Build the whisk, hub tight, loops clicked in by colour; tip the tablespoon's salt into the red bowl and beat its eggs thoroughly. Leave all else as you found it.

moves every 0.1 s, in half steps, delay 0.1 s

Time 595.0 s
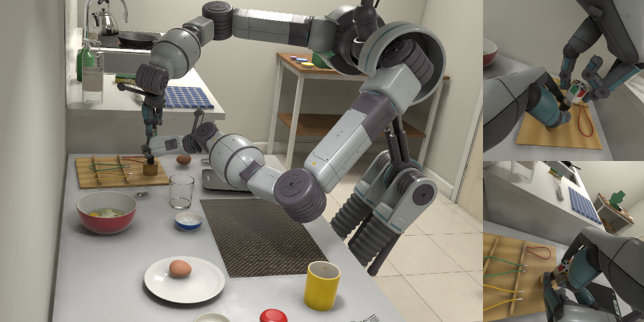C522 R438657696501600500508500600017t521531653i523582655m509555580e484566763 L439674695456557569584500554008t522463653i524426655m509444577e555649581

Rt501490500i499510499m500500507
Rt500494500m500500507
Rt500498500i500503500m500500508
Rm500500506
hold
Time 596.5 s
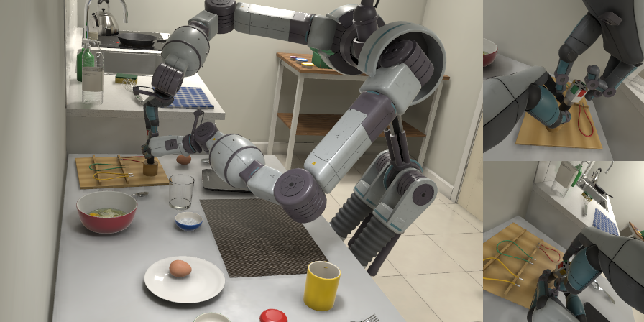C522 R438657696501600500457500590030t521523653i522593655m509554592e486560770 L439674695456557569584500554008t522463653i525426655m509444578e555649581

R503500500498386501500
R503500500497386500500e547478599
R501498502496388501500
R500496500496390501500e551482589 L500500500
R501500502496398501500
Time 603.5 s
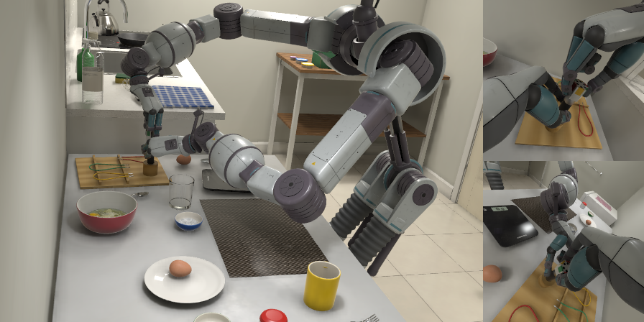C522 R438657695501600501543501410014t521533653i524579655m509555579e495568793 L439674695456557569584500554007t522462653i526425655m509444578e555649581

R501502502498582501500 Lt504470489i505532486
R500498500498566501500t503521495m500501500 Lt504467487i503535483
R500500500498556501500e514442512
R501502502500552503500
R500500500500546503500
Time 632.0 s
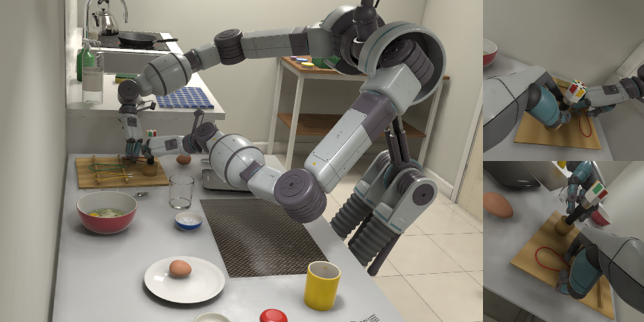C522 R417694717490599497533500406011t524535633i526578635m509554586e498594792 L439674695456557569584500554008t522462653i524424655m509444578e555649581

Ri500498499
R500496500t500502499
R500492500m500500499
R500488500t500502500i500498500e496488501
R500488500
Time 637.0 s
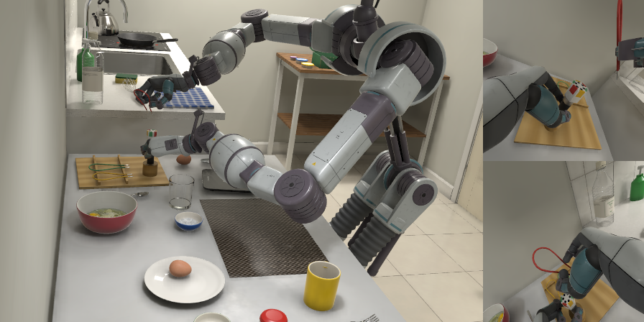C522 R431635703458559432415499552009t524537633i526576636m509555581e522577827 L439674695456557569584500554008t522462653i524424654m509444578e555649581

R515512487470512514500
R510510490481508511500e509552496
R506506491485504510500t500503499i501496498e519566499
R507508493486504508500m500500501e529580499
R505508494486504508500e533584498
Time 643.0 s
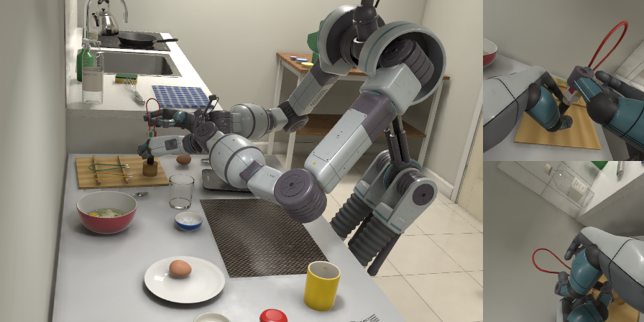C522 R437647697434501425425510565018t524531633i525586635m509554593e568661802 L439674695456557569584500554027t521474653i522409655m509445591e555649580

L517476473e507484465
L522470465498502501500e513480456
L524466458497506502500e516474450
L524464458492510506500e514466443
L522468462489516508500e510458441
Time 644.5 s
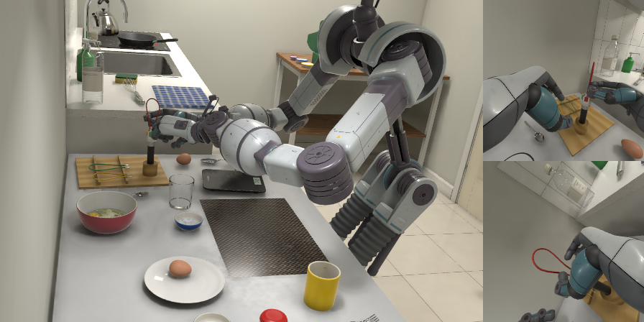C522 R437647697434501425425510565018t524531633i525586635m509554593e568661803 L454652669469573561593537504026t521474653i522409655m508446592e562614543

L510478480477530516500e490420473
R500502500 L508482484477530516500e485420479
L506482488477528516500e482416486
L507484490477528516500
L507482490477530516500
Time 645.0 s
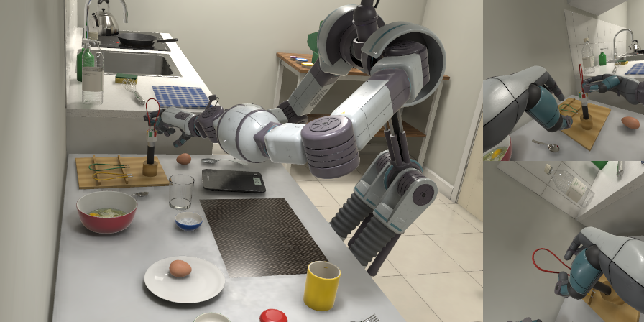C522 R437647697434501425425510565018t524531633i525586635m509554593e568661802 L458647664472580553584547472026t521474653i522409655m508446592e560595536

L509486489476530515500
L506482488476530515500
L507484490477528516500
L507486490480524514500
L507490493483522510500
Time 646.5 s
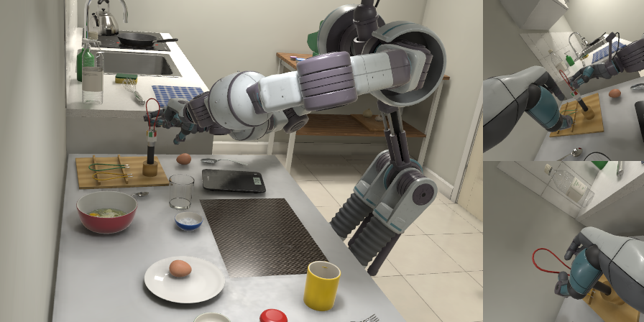C522 R437647697434501425425510565018t524531633i525586635m509554593e568661802 L461641659471588537554547430027t525473654i522406655m508446594e552561538

Lt546426453i513434469m497382538
Lt504424444m500384500
Lt485449461i509480482m502431476
Lt483474480i505492491
Lt493493496m500489489
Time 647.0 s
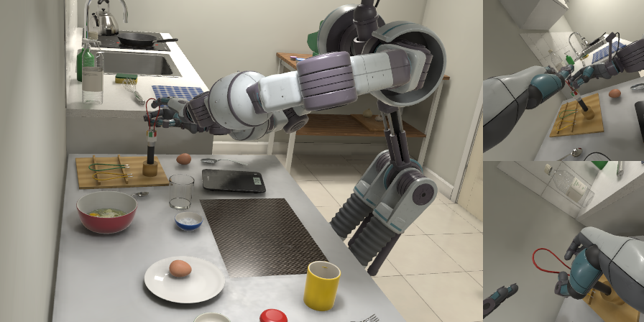C522 R437647697434501425425510565018t524531633i525586635m509554593e568661802 L461641659471588537554547430034t582379596i535327624m506322637e552561538

L498500501t496499501i501498498
L494500512500502500500t500501501m500494494
L489502525t499500500
L479502550500504500500t498499500
L467504568498504501500t498499500
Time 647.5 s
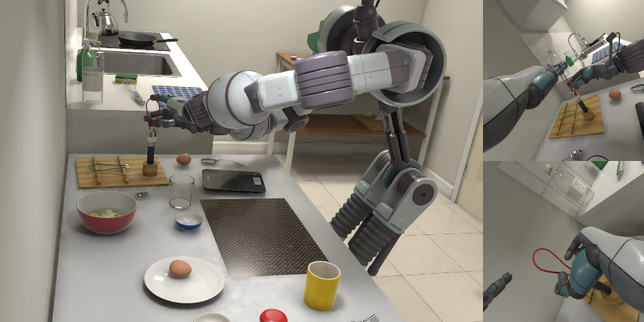C522 R437647696434501425425510565018t524531633i525586635m509554593e568661802 L460641661472588538553547430037t576374592i538323619m506310626e550561539

L459504583498506501500
L456504590500506500500
L456502593500506500500t499499500
L457504592501506502500
L460506585501504502500
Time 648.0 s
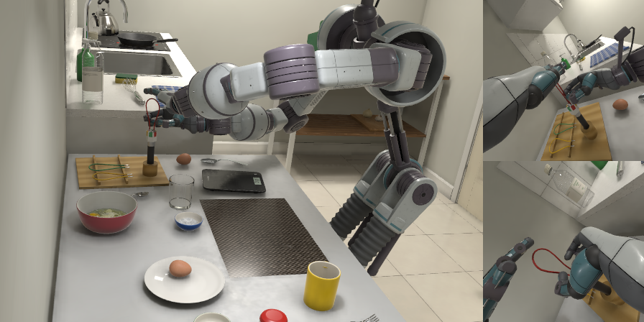C522 R437647697434501425425510565018t524531633i525586635m509554593e568661802 L449642682474589539550546427036t574373592i538323619m506310625e533561555

L461508577501504502500t498499500
L465508564t496499500
L471514555
L475516545t499500500
L478516535t502500500
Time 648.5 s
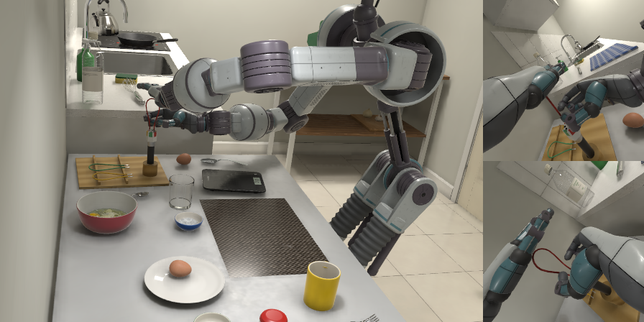C522 R437647697434501425425510565018t524531633i525586635m509554593e568661802 L439645701475588540547547425035t571371592i538323619m506310625e521564572

L485518523
L490520514
L497518507t498499500
L498516501500500500500t495498500
L500518500
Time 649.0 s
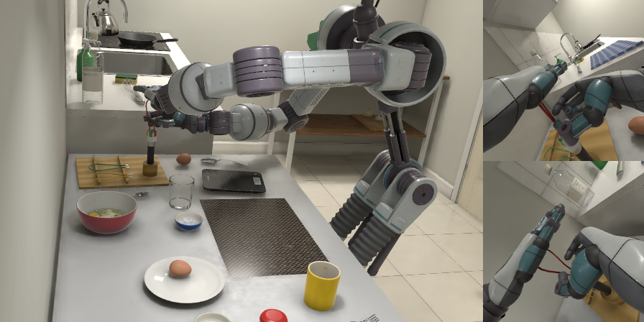C522 R437647697434501425425510565018t524531633i525586635m509554593e568661802 L436649707474588540547547426036t575373592i538323619m506310625e517569578

L500520500t497499500
L500522500t502501500
L499526498t502501500
L499528498
L499532498
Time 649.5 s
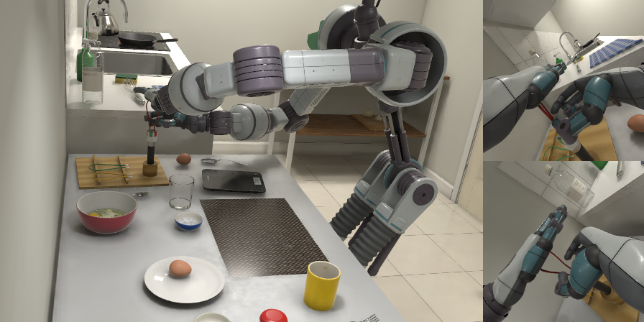C522 R437647697434501425425509565019t524531633i525586635m509554593e568661802 L436650707474589538547546425035t572372592i538323619m506310625e517568579

hold
L500534500
hold
hold
L498538501
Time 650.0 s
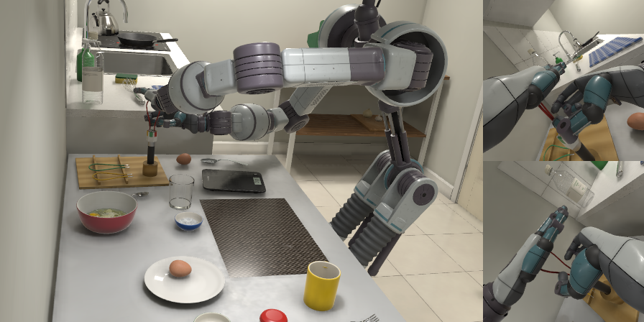C522 R437647697434501425425510565019t524531633i525586635m509554593e568661802 L436650706474589537547545424035t573372592i538323619m506310625e516567580

L498540501
L498542501
hold
L500536503
L500526503
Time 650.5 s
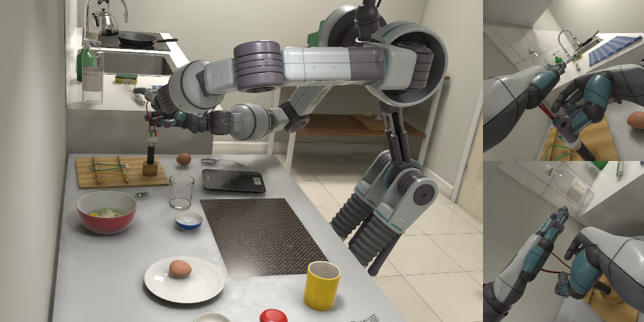C522 R438647697434501425425509565019t524531634i525586635m509554593e568661802 L436650706474590536547544424035t573372592i538323619m506310625e516566580

L501510502
L504490495
L510474480
L522460462
L537462439
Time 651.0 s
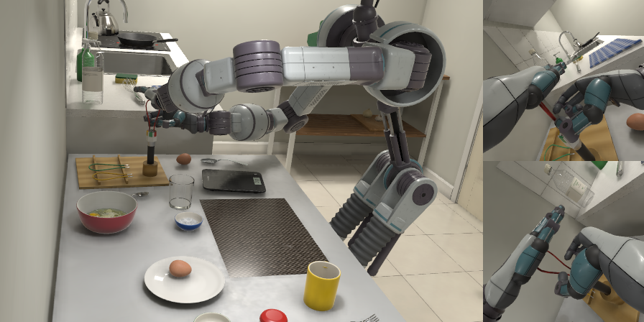C522 R436647697434501425425510565019t524531634i525586635m509554593e568661802 L436648705475589538547545425035t573372592i538323619m506310625e518565577

L545474419503496500500
L550490405
L551496400502494499500
L550498398499494498500
L551500400499494498500
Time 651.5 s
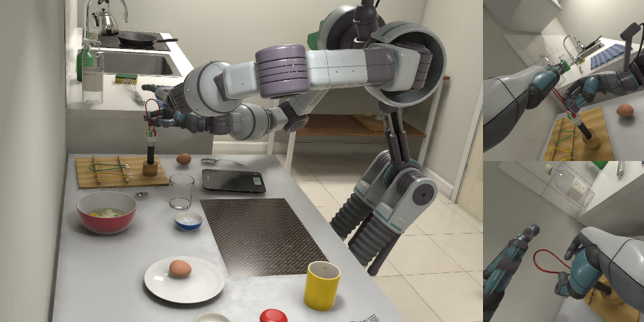C522 R437647697435501424425510565019t524531633i525586635m509554593e568661803 L448641684473588539549548427035t573372592i538323619m506310625e532563556

L547500405499496498500
L543502413499496498500
L532500435500496500500
L521502458
L510504480
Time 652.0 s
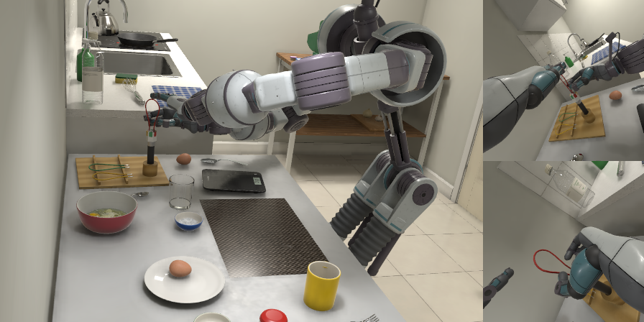C522 R437647697435501424425510565019t524531633i525586635m509554593e568661803 L460641662470588538553548430035t573372592i538323619m506310625e551562539

hold
hold
hold
hold
R502502499500492500500t500502500i500499500
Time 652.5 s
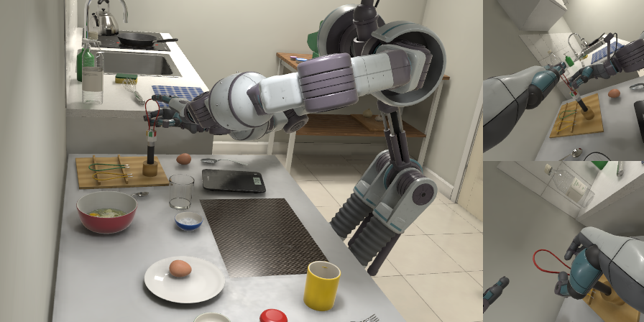C522 R437647697434501425425510565019t524531633i525586635m509554593e568661802 L461641659471588537553547430035t573372592i538323619m506310625e553561537

R500502500500484500500t500505500i500495500e503490518
R500500503500480500500e505490521
R501502502500478500500i500495500e507490520
R500500500500484500500t500502500i501495500e507492513
R500500500500490500500t500498499i500499499e505498504
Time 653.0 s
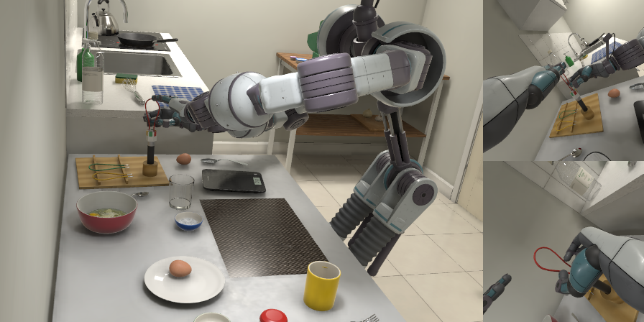C522 R437647696445501417417510555012t524535634i526581635m509554593e568659806 L461641659471588537553547430035t573372592i538323619m506310625e553561537

Rt501500498i501498498m500500497e504500499
Rt501501498m500499496
Rt500503499i500497500
Rm500500496
Rm500500496
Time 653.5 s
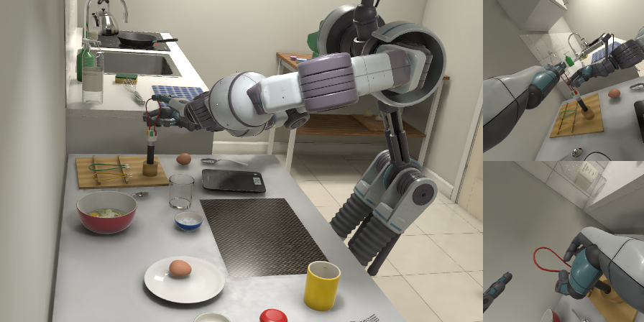C522 R437647696448501414415510551012t524534632i526580635m509553589e569659807 L461641659471588537553547430035t573372592i538323619m506310625e553561537

Rt501503499i501496498m500500496
Rm500500496
hold
hold
Rm500501498
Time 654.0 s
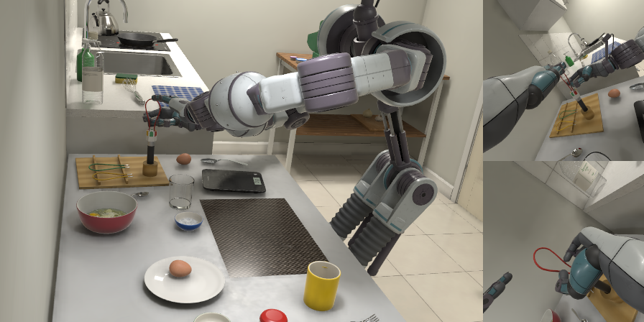C522 R437647696448501414415510551012t524535633i526580636m509554583e569659807 L461641659471588537553547430035t573372592i538323619m506310625e553561537

hold
hold
R500496500e502504496
R500494500e504506495
R500492500500496500500e501500502
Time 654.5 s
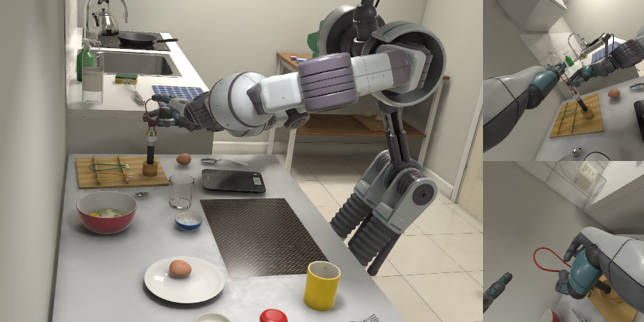C522 R437647696448501414415510551012t524535633i526580636m509555581e569659806 L461641659471588537553547430035t573372592i538323619m506310625e553561537

R500492500500492500500e495492511
R498490501500484500500e490482520
R497492502500478500500e483470532
R495494503500472500500e471454543
R497500502500468500500
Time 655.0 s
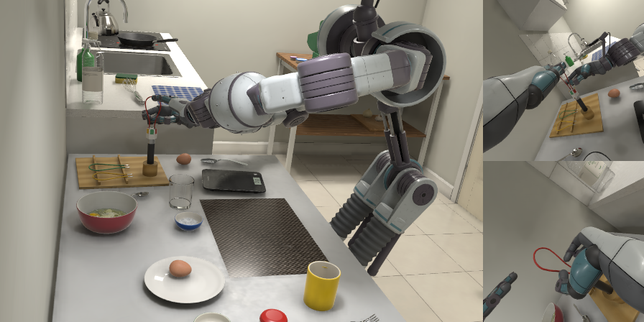C522 R437645696457501410410510543012t524535633i526580635m509555581e568656810 L461641659471588537553547430035t573372592i538323619m506310625e553561537

R497500502500466500500
R495500503500466500500
R495500503500468500500
R496502505502474499500
R503504498499498498500t500502500i500498500
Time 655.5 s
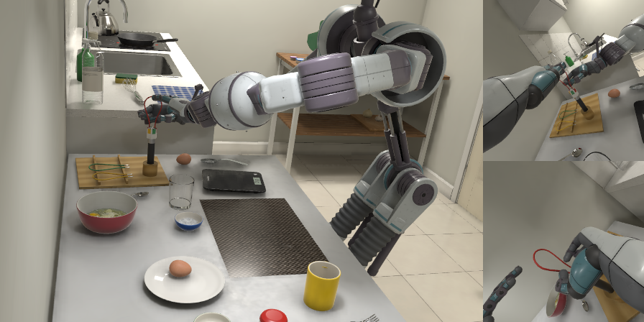C522 R438644695481500402402509519009t525536632i527578634m509555581e557641820 L462641659471588537553547430035t573372592i538323619m506310625e553561537

Ri500498500
hold
Rt500502500i500498500
Ri500498500
Rt500502500
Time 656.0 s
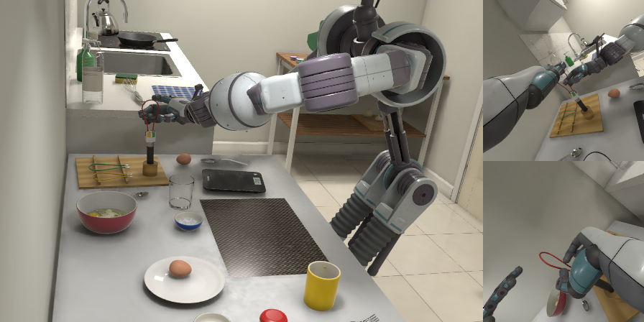C522 R438644695482499402402510518006t525538632i527575634m509555581e557641820 L461641659471588537553547430035t573372592i538323619m506310625e553561537

Rt500500501i500501501m500500507
Rt499503501i500499502m500500512
Rt499504501i500497502
Rt499505500
Rt500505500i501495500
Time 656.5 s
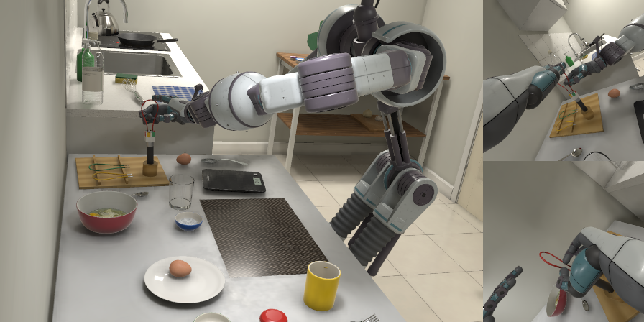C522 R438644695482500402402510518001t524542633i527573636m509554592e557641820 L461641659471588537553547430035t573372592i538323619m506310625e553561537

Rt500504500i501494499
Rt500504500
Rt501500500i500497500
Rt500498500i499502500
Rt500492501i499509501
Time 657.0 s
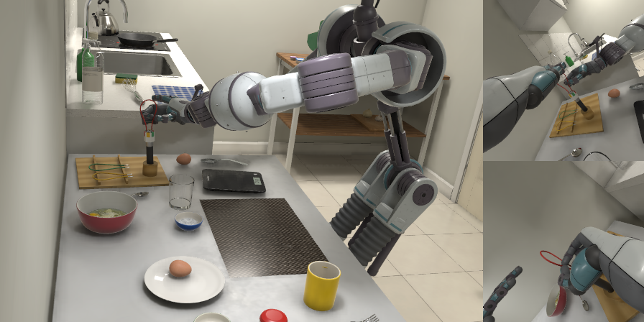C522 R438644695482500402402510518000t524546634i528566636m509555593e557641820 L461641659471588537553547430035t573372592i538323619m506310625e553561537

Rt500487499i497519500
Rt500482500i497522500
Ri498516499
Rt500491500i499508499
hold
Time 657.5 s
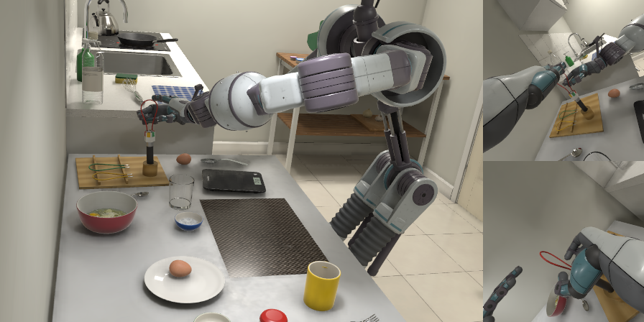C522 R438644695482500402402510518023t524528634i525589636m509555593e557641820 L461641659471588537553547430035t573372592i538323619m506310625e553561537

hold
R500500500503502500500 L500500500
R501498504506504501500 L502500496
R504494512513510501500 L506500491
R507488520523516501500 L512500482
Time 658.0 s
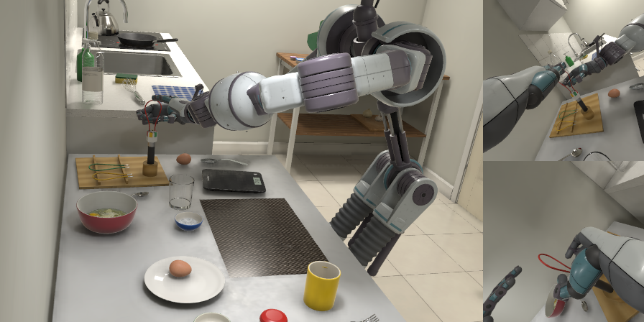C522 R438644695480501402402509520028t524525633i525591635m509555593e557641821 L461641659471588537553547430035t573372592i538323619m506310625e553561537

R510484525533520501500 L517500476
R511480529540520498500 L522500469
R509480533545516495500 L526502467
R506480535548510488500 L525502463
R504482536549506482500 L525502463
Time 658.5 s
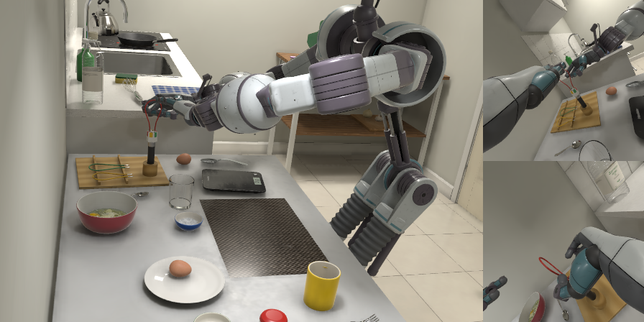C522 R439642702466529411407501536028t524525633i525591635m509555593e554626830 L466641653471588538553548430035t573372592i538323619m506310625e560560533

R502480538552502480500 L525500463
R500482534552496480500 L524500465
R495484531549488482500 L520500469
R486488525545480487500 L517502476
R475490520540472494500 L513500483
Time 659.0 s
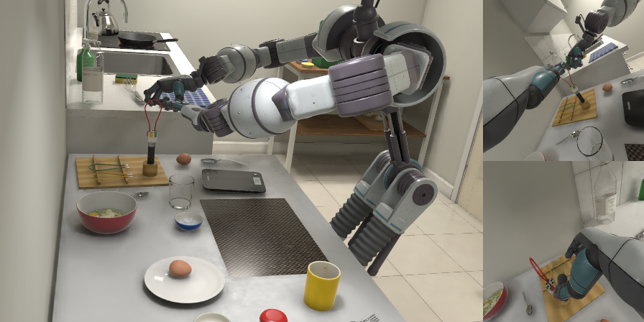C522 R440639712473569433407498536028t524525633i525591635m509555593e543603836 L472641643471588538553548430035t573372592i538323619m506310625e569559528

R466492514535464497500e468462493 L507500490
R462492512533458498500
R461492511533456501500
R463494510533456501500
R464494511531456502500 L499500498
